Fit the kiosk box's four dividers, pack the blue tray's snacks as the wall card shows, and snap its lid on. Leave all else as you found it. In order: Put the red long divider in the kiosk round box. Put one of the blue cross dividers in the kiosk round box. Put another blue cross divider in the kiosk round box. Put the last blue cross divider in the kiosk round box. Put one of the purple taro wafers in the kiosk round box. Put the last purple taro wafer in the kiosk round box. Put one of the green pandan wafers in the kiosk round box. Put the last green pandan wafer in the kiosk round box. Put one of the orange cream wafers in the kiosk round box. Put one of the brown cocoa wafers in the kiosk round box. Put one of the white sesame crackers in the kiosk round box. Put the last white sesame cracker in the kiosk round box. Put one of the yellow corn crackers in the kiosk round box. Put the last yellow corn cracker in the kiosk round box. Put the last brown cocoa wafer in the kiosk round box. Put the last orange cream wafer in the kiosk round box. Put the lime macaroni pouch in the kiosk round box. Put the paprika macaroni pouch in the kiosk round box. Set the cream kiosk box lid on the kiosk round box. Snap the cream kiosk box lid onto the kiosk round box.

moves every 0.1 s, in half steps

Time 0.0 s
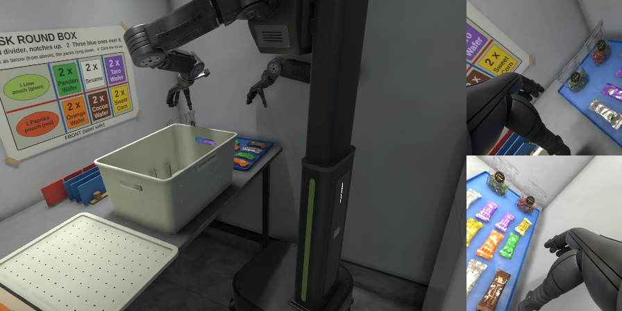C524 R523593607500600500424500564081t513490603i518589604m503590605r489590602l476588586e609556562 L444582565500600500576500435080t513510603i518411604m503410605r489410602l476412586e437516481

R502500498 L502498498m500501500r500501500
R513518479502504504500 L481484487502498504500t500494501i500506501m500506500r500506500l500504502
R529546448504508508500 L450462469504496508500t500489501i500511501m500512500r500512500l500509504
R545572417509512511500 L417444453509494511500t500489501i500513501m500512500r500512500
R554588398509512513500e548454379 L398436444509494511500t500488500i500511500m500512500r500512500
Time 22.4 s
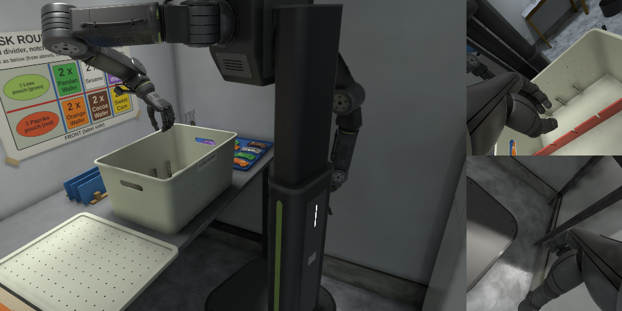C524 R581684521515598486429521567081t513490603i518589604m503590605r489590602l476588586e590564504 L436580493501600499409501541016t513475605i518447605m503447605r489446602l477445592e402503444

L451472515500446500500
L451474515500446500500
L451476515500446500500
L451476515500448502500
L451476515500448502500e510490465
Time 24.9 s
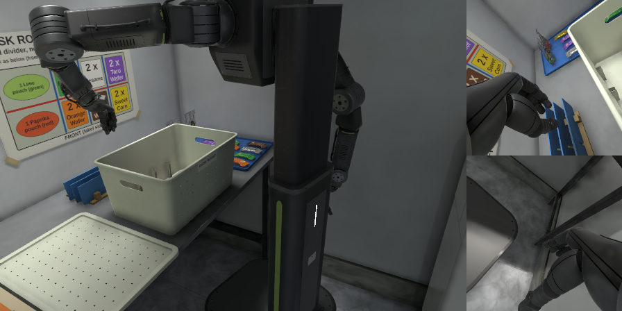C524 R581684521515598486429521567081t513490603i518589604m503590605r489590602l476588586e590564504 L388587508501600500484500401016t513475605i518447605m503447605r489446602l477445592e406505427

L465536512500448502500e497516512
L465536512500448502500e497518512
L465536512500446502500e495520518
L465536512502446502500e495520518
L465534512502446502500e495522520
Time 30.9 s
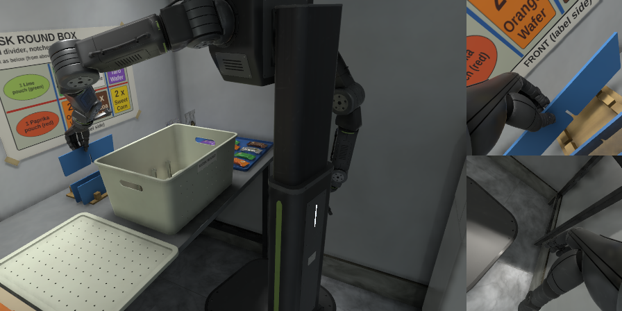C524 R581684521515598485429521567081t513490603i518589604m503590605r489590602l476588586e590564504 L360604512500600499585500448001t513468605i518454606m504455605r489459603l477458592e406522440

L502404500
L502362500
L510352499500502500500
L528354502500514498500
L552368503500526498500e509444447
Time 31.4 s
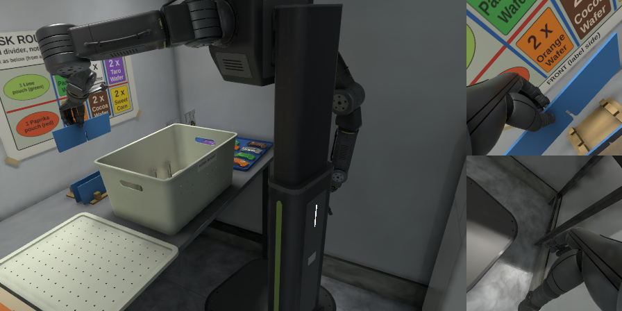C524 R581684521515598486429521567081t513490603i518589604m503590605r489590602l476588586e590564504 L362579512499600500584500445001t513468605i518454606m504455605r489459603l477458592e405513433

L574396505500540498500
L591424506500548500500
L599444508500552500500
L601454508500554498500
L601458508500554498500
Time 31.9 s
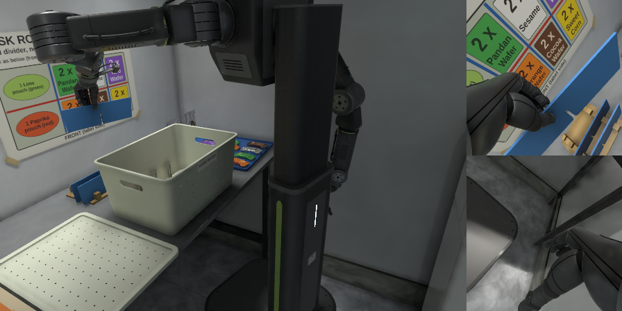C524 R581684521515598486429521567081t513490603i518589604m503590605r489590602l476588586e590564504 L379565513499600500562500422001t513468605i518454606m504455605r489459603l477458592e408506424

L601462508500554498500
L603466508500554498500
L605472507500554498500
L607480507500554498500
L607488507500554498500
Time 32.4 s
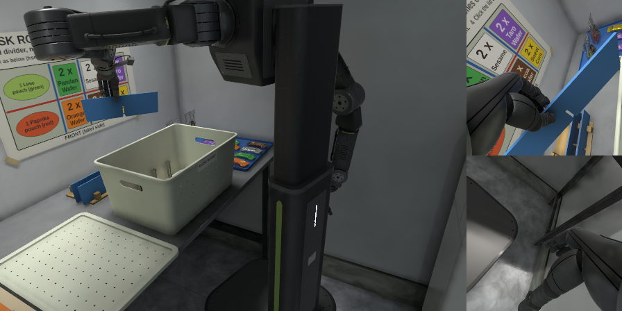C524 R581684521515598486429521567081t513490603i518589604m503590605r489590602l476588586e590564504 L399560514499600500531500405001t513468605i518454606m504455605r489459603l477458592e410505419

L607494507500554498500
L607498509500554498500
L607504509500556498500
L607512509500556500500e491502517
L605520507500554500500e489504521
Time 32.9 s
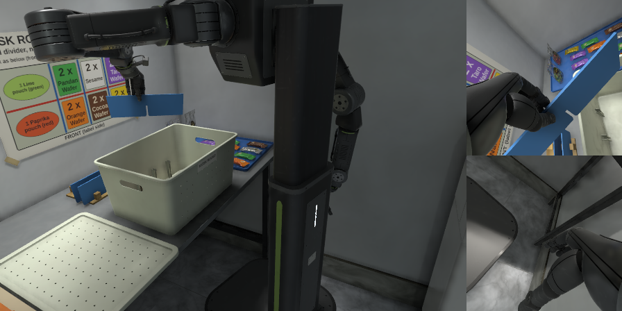C524 R581684521515598486429521567081t513490603i518589604m503590605r489590602l476588586e590564504 L419560516499600500494500400001t513468605i518454606m504455605r489459603l477458592e410505420

L603526508500554498500e486504531
L603532508500554498500
L601536508500554498500
L601538508500554498500
L601538508500554498500
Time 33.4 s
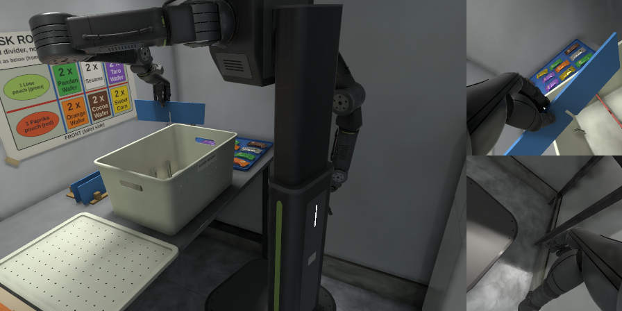C524 R581684521515598485429521567081t513490603i518589604m503590605r489590602l476588586e590564504 L439567517500600500459500409001t513468605i518454606m504455605r489459603l477458592e407507427

L601538506500554498500
L595538506500550500500
L570528504500536500500
hold
hold
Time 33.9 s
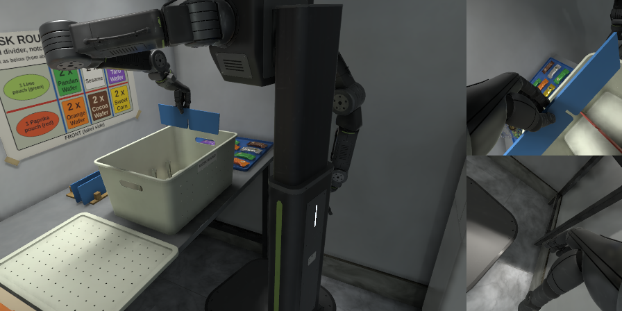C524 R581684521515598485429521567081t513490603i518589604m503590605r489590602l476588586e590564504 L453573518500600499436499423001t513468605i518454606m504455605r489459603l477458592e404511438

hold
hold
hold
L498542502502502494500
L496588502501502492500e503534510
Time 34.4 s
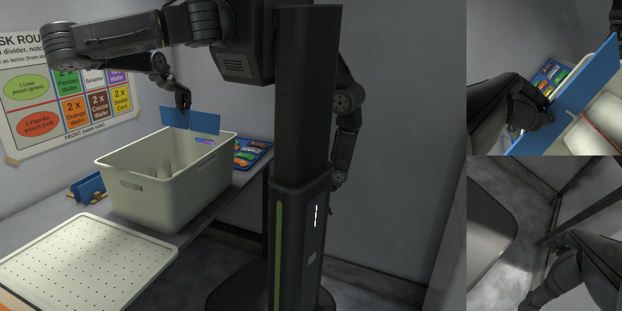C524 R581684521515598486429521567081t513490603i518589604m503590605r489590602l476588586e590564504 L453576518501600500436501423001t513468605i518454606m504455605r489459603l477458592e404512438

L496626500501502492500e505550520
L498640498
L500638498
L502630498
L502604498
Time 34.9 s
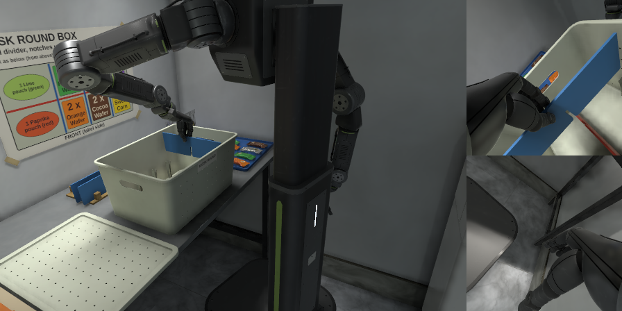C524 R581684521515598486429521567081t513490603i518589604m503590605r489590602l476588586e590564504 L453602518504600500435503424001t513468605i518454606m504455605r489459603l477458592e405523443

L502578498
L500554498
L500542498
L500534500
L500530500
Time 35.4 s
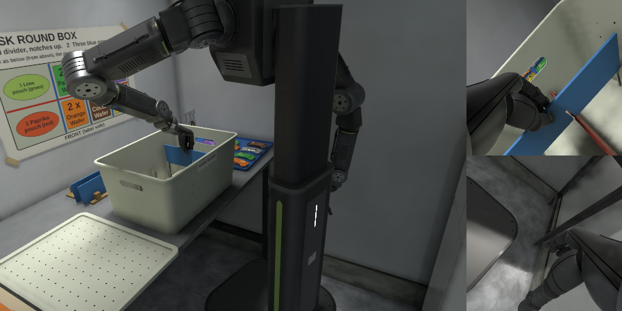C524 R581684521515598486429521567081t513490603i518589604m503590605r489590602l476588586e590564504 L453613518504600500435503424001t513468605i518454606m504455605r489459603l477458592e407529446

L500520500
L500512500
hold
hold
hold
hold
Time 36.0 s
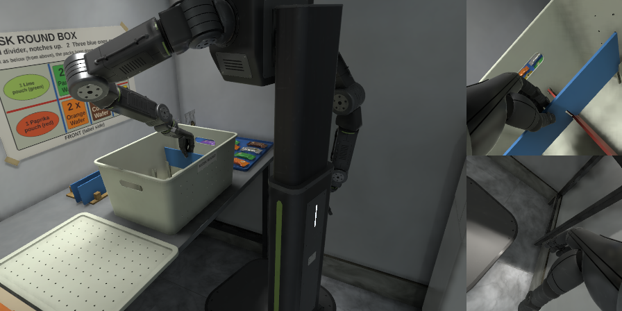C524 R581684521515598485429521567081t513490603i518589604m503590605r489590602l476588586e590564504 L453615518504600500435503424001t513468605i518454606m504455605r489459603l477458592e408531447

L502518500
L502538500
L502554500
L500560500
L500562500e510524527
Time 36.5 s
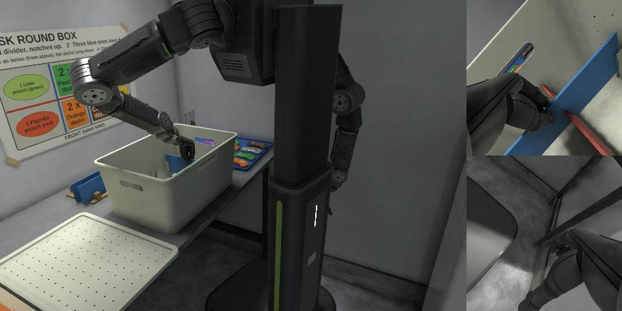C524 R581684521515598485429521567081t513490603i518589604m503590605r489590602l476588586e590564504 L453624518504600500435503424001t513468605i518454606m504455605r489459603l477458592e409534449

L500560500
L500544500
hold
hold
hold
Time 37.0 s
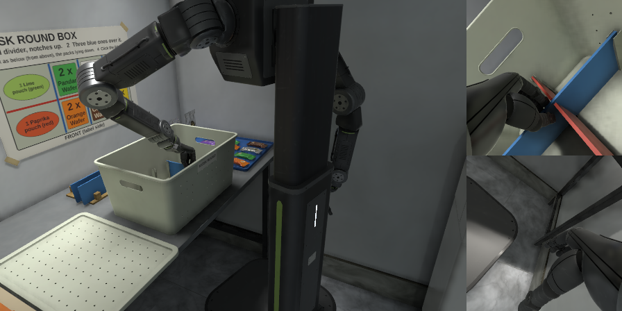C524 R581684521515598486429521567081t513490603i518589604m503590605r489590602l476588586e590564504 L453630518504600501435503424000t513467605i518454605m504455605r489459603l477458592e410537453

hold
Lt499497499i500502499
Lt500501500i500501500r500501500
Li500499500m500499500r500499500l500499500
L500502500t500501500i500498500m500498500r500498500l500498500
Lt500502500i500497500m500497500r500496500l500497500
Lt500503500i500497500m500496500r500496500l500496500
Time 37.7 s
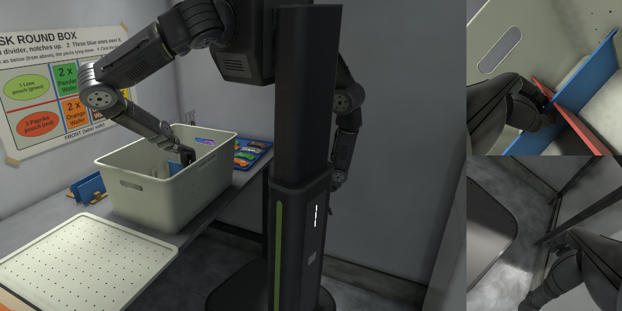C524 R581684521515598485429521567081t513490603i518589604m503590605r489590602l476588586e590564504 L453630518504600500435503424004t513469605i518452606m504454605r489457603l477456592e410537453

Lt500506500i500494500m500493500r500490500l500491500
Li500496500r500493499l500489500
Lr500493499
Lr500496500
L500476500
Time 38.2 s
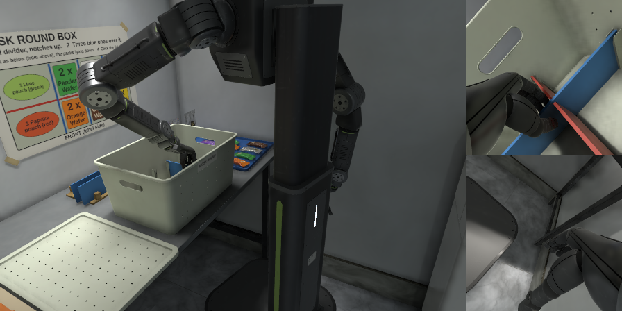C524 R581684521515598485429521567081t513490603i518589604m503590605r489590602l476588586e590564504 L453630518504600500435503424016t513475605i518447606m504447605r489447602l477445592e410537453

L502432500
L502390500
L502366500t499500500
L502356498
L502354500
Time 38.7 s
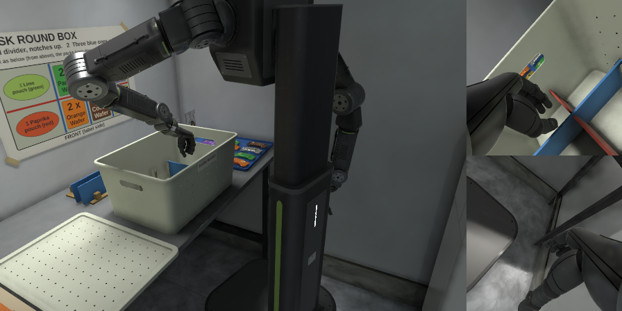C524 R581684521515598486429521567081t513490603i518589604m503590605r489590602l476588586e590564504 L453612518503600501435503424016t513475605i518447606m504447605r489446602l477444592e407529446

L494356500500496498500e483428459
L482362499500490498500e487426455
L462384496500478500500
L439420494498466500500
L421456493498458500500
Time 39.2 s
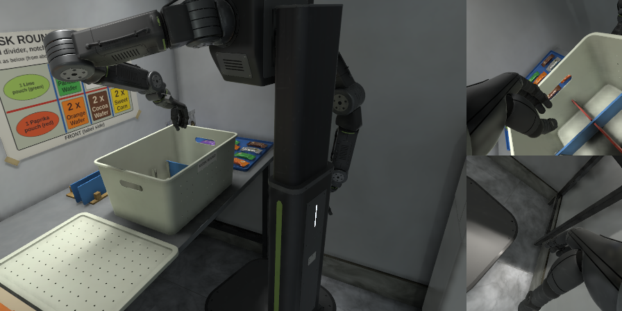C524 R581684521515598485429521567081t513490603i518589604m503590605r489590602l476588586e590564504 L448587518503600501443503418016t512475605i518447606m504447605r489446602l477444592e405516436

L409480492498452500500
L405492492500450500500
L405498492500450502500
L405500492500450502500
L405500492498450502500
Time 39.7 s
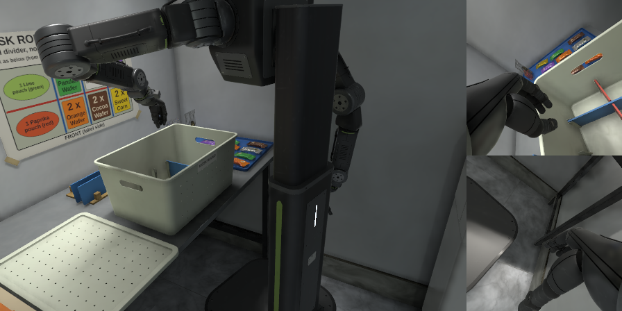C524 R581684521515598486429521567081t513490603i518589604m503590605r489590602l476588586e590564504 L429584516503600502473502404016t512475605i518447606m504447605r489446602l477444592e407513427

L405498492498450502500
L405500492498448502500
L405500494500448502500
L407502494500448502500
L409508494500450502500
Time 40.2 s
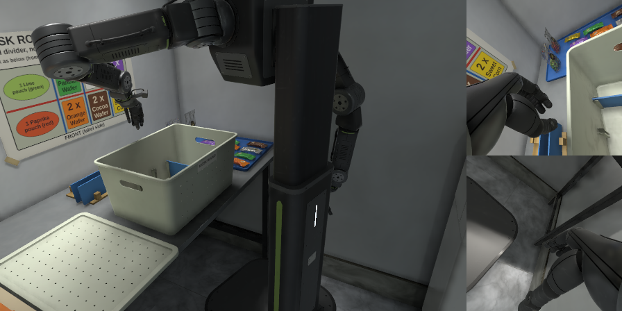C524 R581684521515598486429521567081t513490603i518589604m503590605r489590602l476588586e590564504 L410585515502600502508501400016t512475605i518447606m504447605r489446602l477444592e409513423

L413516493498450502500
L415526493498450502500
L420534495498450502500
L424542495498450502500
L428548495500450502500
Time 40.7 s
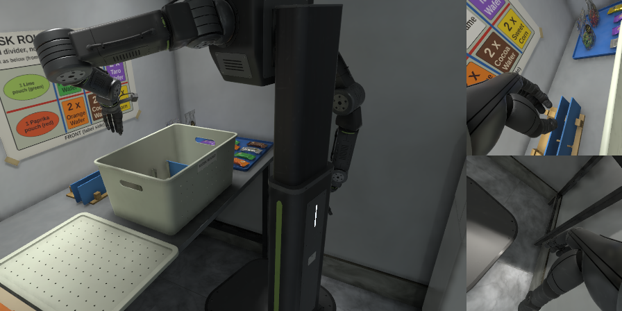C524 R581684521515598486429521567081t513490603i518589604m503590605r489590602l476588586e590564504 L394590514501600501541500409016t512475605i518447606m504447605r489446602l477444592e409516424

L430554494500450502500e496528526
L434560496498450502500e494532534
L434564496498448502500
L436566496498448502500
L438570496498448502500
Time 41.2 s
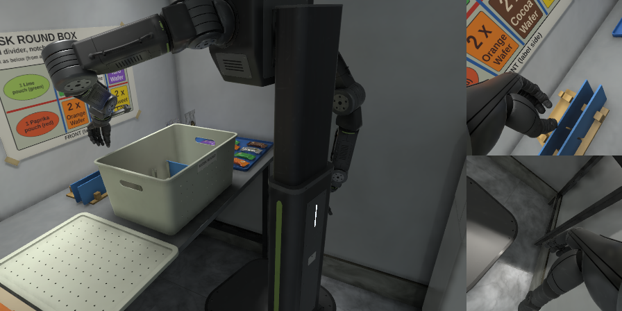C524 R581684521515598485429521567081t513490603i518589604m503590605r489590602l476588586e590564504 L380601513501600500569500428016t512475605i518447606m504447605r489446602l477444592e408522430

L438576496498450502500
L450568497498458502500
L468546498
hold
L498508500500496502500
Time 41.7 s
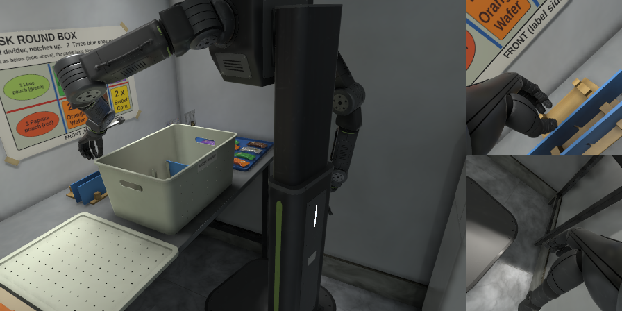C524 R581684521515598485429521567081t513490603i518589604m503590605r489590602l476588586e590564504 L370613512501600500585499447016t512475605i518447606m504447605r489446602l477444592e409530438

hold
hold
L495528488
L490554475
L488570473
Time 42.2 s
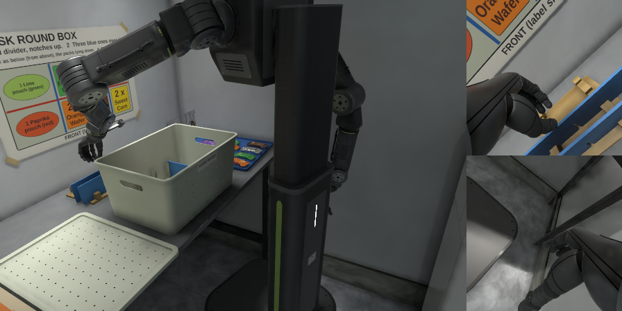C524 R581684521515598485429521567081t513490603i518589604m503590605r489590602l476588586e590564504 L369616511500600500585500448016t512475605i518447606m504447605r489446602l477444592e409532438

L493568478
L497558488e509526521
L500546494
L502530498
hold
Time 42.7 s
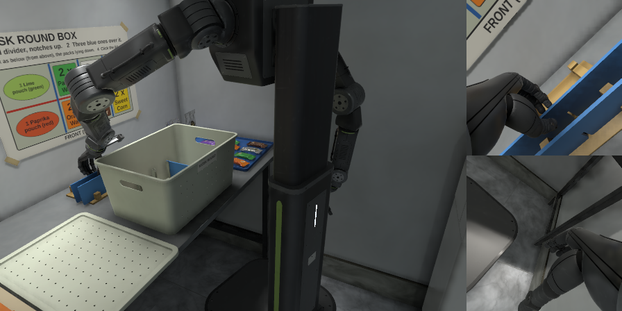C524 R581684521515598486429521567081t513490603i518589604m503590605r489590602l476588586e590564504 L368628508500600500585500448016t512475605i518447606m504447605r489446602l477444592e411537442

hold
Lt500496500i499504500m500502501r500503500l500504500
Lt500494500i499506500m500504501r500506500l500506500
Lt500494500i500506500m500505500l500506500
Lt500494500i500506500m500506500r500506500l500506500
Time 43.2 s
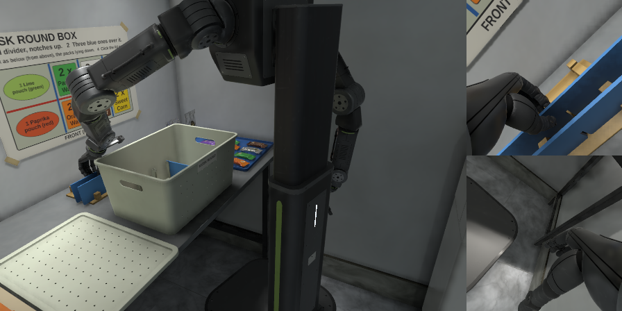C524 R581684521515598486429521567081t513490603i518589604m503590605r489590602l476588586e590564504 L368629508500600500585500448007t512471605i517452606m504450606r489451602l476450592e411537442

Lt500494500i500506500m500506500r500506500l500506500
Lt500494500i500506500m500506500r500506500l500505500
Lt500497499i500504499m500501499r500506500l501506500
Lt501492497i500505498m500500499
Lr500502499
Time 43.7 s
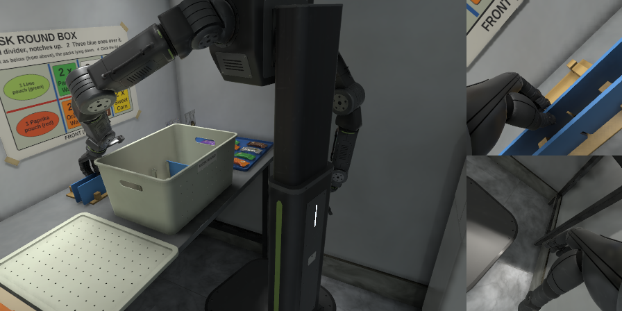C524 R581684521515598486429521567081t513490603i518589604m503590605r489590602l476588586e590564504 L368628508500600500585500448001t512469605i518455606m504455605r489458603l477458592e411537442

Lm500501499r501502499
Lr501503499
Lr501502499
hold
hold
L500478502
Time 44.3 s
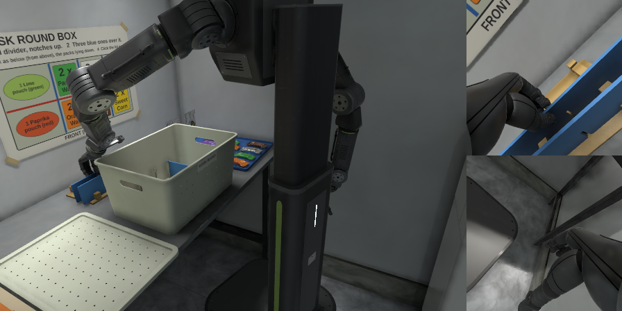C524 R581684521515598486429521567081t513490603i518589604m503590605r489590602l476588586e590564504 L368629508500600500585500448001t513468605i518455606m504455605r490458603l477459592e411537442

L502456502
L500426500
L502404500
L502388500
L502384500
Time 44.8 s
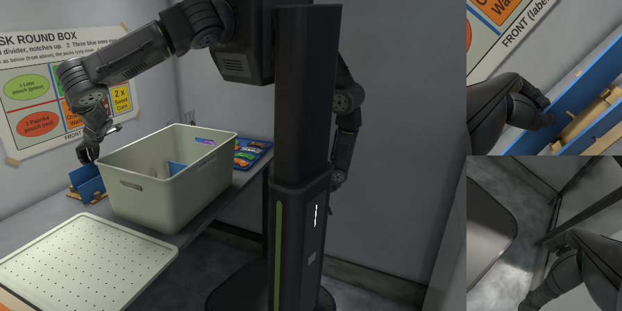C524 R581684521515598486429521567081t513490603i518589604m503590605r489590602l476588586e590564504 L368615508500600500585500448001t513468605i518455606m504455605r490458602l477459592e409530436

L502412500
hold
hold
hold
hold
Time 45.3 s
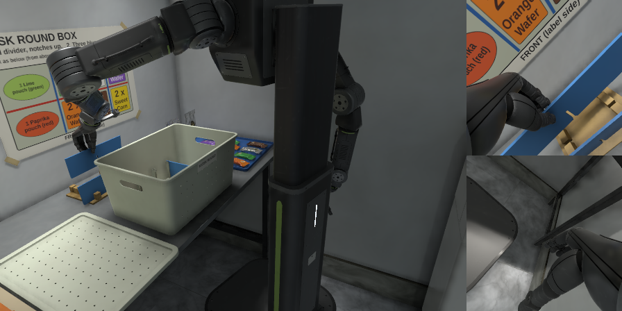C524 R581684521515598486429521567081t513490603i518589604m503590605r489590602l476588586e590564504 L368605508500600500585500448001t513468605i518455606m504455605r490458602l477459592e408525432

hold
L502452500e495472488
L502406500
L502366500
L508354499500502500500
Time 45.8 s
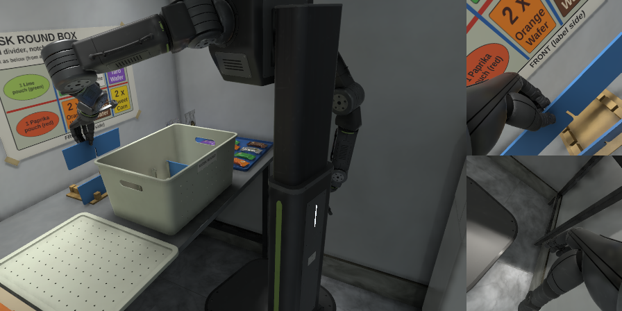C524 R581684521515598486429521567081t513490603i518589604m503590605r489590602l476588586e590564504 L368594508500600500585500448001t513468605i518454606m504455605r490458602l477459592e408520429

L522358499500512500500
L540368497500524498500t499493497i499505498m500499500r499500500
L558394494500536498500
L572420493500546498500
L578442491500550500500t500493498m500501500r501502499
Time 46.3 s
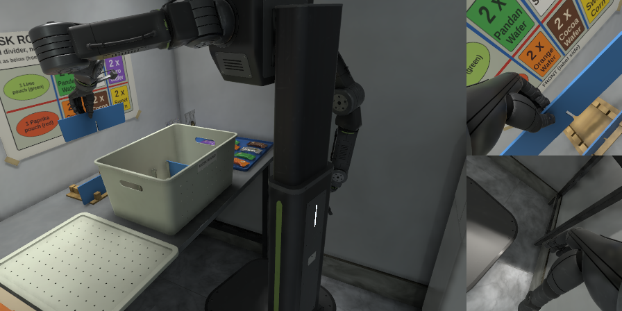C524 R581684521515598486429521567081t513490603i518589604m503590605r489590602l476588586e590564504 L375570507500600500576500435001t512468604i518454606m504454605r489458603l477459592e410511420

L582454493500552500500
L582458493500552500500
L582462493500554498500
L584466493500554498500
L584470493500554498500r500501500
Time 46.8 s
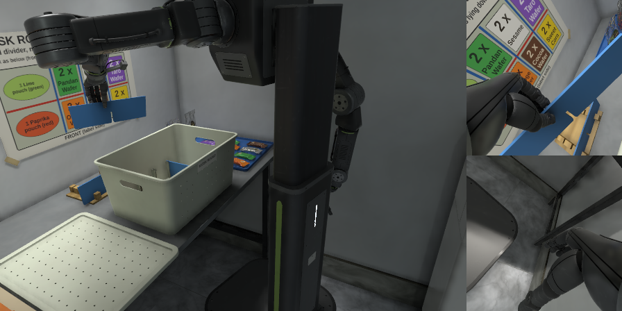C524 R581684521515598486429521567081t513490603i518589604m503590605r489590602l476588586e590564504 L391562506499600500549500413001t512468605i518455606m504455605r490458602l477459592e414507412

L586478493500552498500
L588486492500552498500
L590494492500552498500
L590498492500554500500
L588506492500554500500
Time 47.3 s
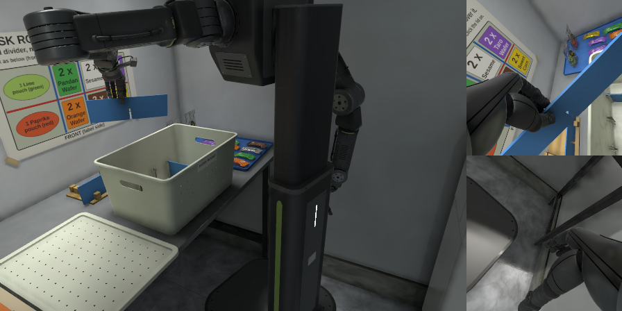C524 R581684521515598486429521567081t513490603i518589604m503590605r489590602l476588586e590564504 L407559504499600500516500401001t512468605i518455606m504455605r489458603l477459592e417505408

L588514492500552498500
L586522493500552498500
L584528493500552498500
L582532493500552498500
L582536493500552498500
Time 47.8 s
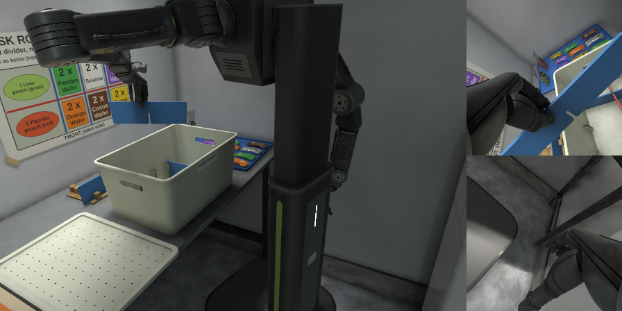C524 R581684521515598486429521567081t513490603i518589604m503590605r489590602l476588586e590564504 L424563502499600500480500402001t512468605i518455606m504455605r489458603l477459592e417506407

L582536493500552498500
L580538493500552500500
L580538493500552500500e482512527
L578538493500550500500e482516529
L556526496500536500500
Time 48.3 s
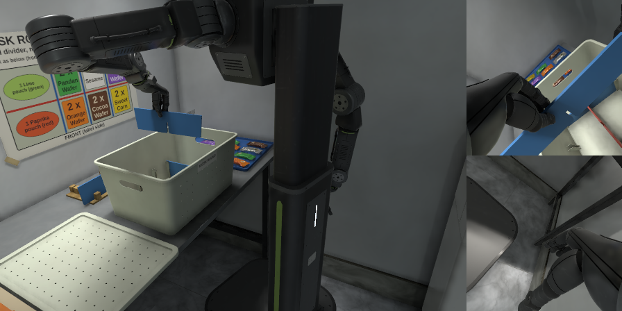C524 R581684521515598486429521567081t513490603i518589604m503590605r489590602l476588586e590564504 L439571500499600500448500415001t512468605i518455606m504455605r489458603l477459592e415509411

hold
hold
hold
L502500500
hold
hold
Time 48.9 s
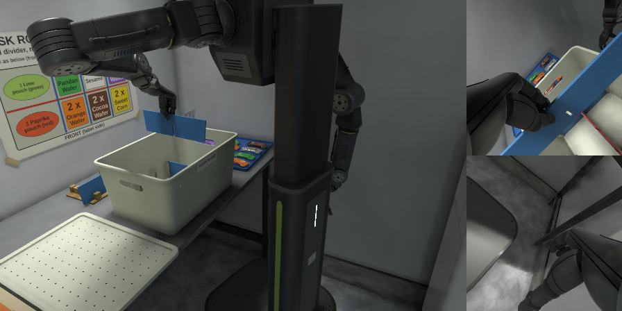C524 R581684521515598486429521567081t513490603i518589604m503590605r489590602l476588586e590564504 L443573500500600500440500420001t512468605i518455606m504455605r489458603l477459592e414510413

hold
hold
L500500502
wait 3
L500544500502500496500
L500588502504500494500
L498628502
L498640500502500496500
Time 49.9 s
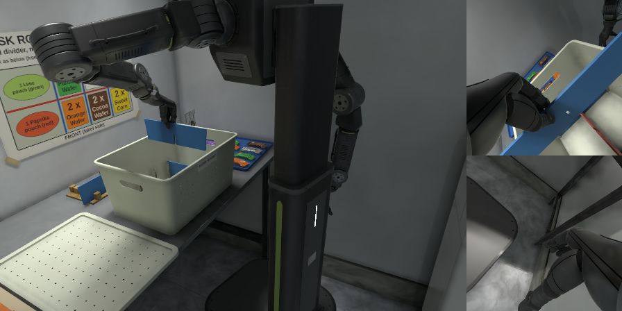C524 R581684521515598486429521567081t513490603i518589604m503590605r489590602l476588586e590564504 L443584500503600501440503420001t512468605i518455606m504455605r489458603l477459592e413514415

L500638500
L502630498e493552541
L502604500r500502499
L502578498
L500554500500500502500
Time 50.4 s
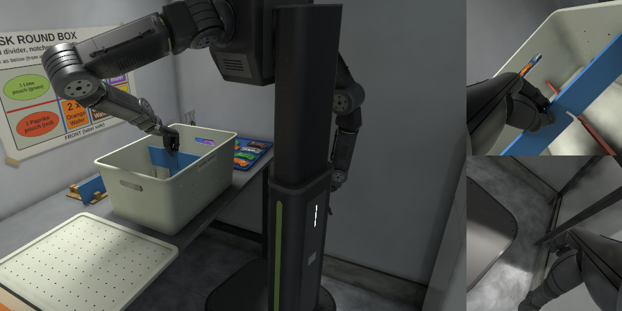C524 R581684521515598486429521567081t513490603i518589604m503590605r489590602l476588586e590564504 L443607500504600502440504420001t512468605i518455606m504455605r489458603l477459592e412524423

L500540498
L500534500
L502530500
L502522500
hold
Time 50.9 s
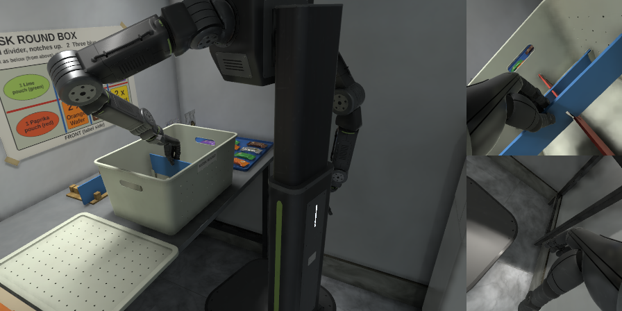C524 R581684521515598486429521567081t513490603i518589604m503590605r489590602l476588586e590564504 L443615500503600502440503420001t512468605i518455606m504455605r489458602l477459592e412527425

hold
hold
hold
L500518502
L500538502
L500556500
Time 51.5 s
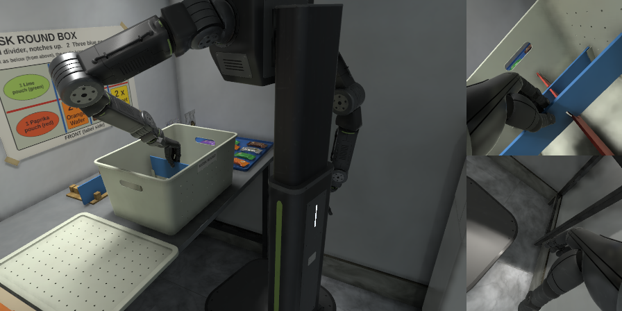C524 R581684521515598486429521567081t513490603i518589604m503590605r489590602l476588586e590564504 L443618500503600502440503420001t512468605i518455606m504455605r489458602l477459592e412529426

L500562500
L500564500
L500560500
L500544500
hold
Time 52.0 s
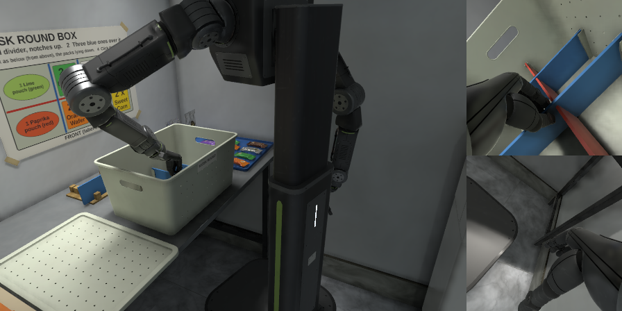C524 R581684521515598486429521567081t513490603i518589604m503590605r489590602l476588586e590564504 L443630500503600501440503420001t512468605i518455606m504455605r489458602l477459592e413536431

hold
hold
hold
Lt500495499i500503499
Lt500498500i500501500r500501500
Lt500501500i500499500m500499500r500499500l500499500
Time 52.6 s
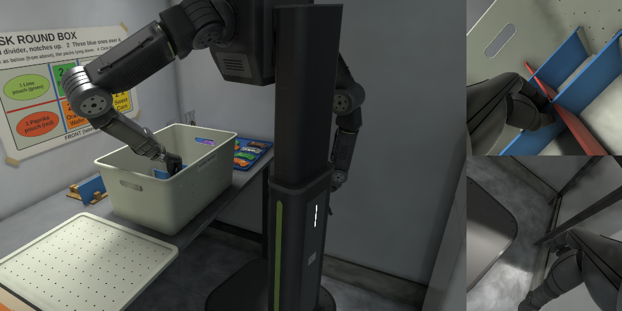C524 R581684521515598486429521567081t513490603i518589604m503590605r489590602l476588586e590564504 L443630500503600502440503420001t513469605i518454606m504455605r489458603l477459592e414536431

Lt500501500i500499500m500498500r500498500l500498500
Lt500502499i500498499m500497500r500498500l500497500
Lt500502500i500497500m500497500r500497500l500497500
Lt500505500i500493500m500494501r500493500l500494500
Lt500505500m500494500r500490500l499489500
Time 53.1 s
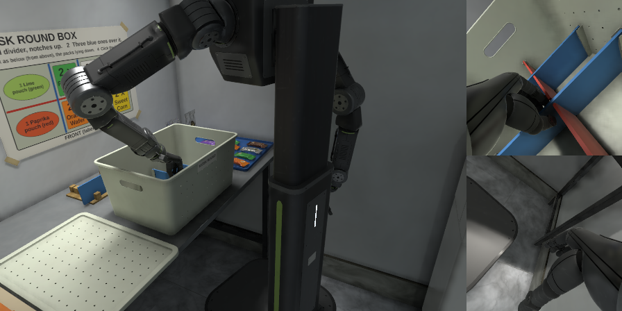C524 R581684521515598486429521567081t513490603i518589604m503590605r489590602l476588586e590564504 L443631500503600502440503420010t512473605i518449606m503450605r489453602l477453592e414536431

Lr501493500l500489500
Lm500498500r500495500l500493500
Lr500498500
hold
L500492500
L500454500e489470489
